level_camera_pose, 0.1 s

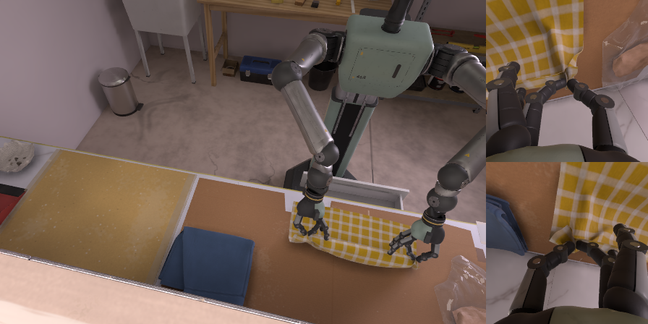R 218 992 451, -12 91 -39, 99 15 7, 0, tips 0 4 142, 23 77 145, 0 20 145, -23 77 145. L 583 989 363, -4 91 -41, 86 -18 -48, 0, tips 0 9 144, 23 -78 145, 0 -7 147, -23 -78 145. Base. Camera 1979, 0 79 61, 100 -1 0
R555748363488591461599515507000t500500500i500500500m500500500r500500500 L646747341496591459586482452000t500500500i500500500m500500500r500500500 B500500500

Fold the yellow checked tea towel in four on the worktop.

R556748367490592463599514507000t500516490i500501499m500470486r500501499 L647747344495592462586485452000t500477487m500537475
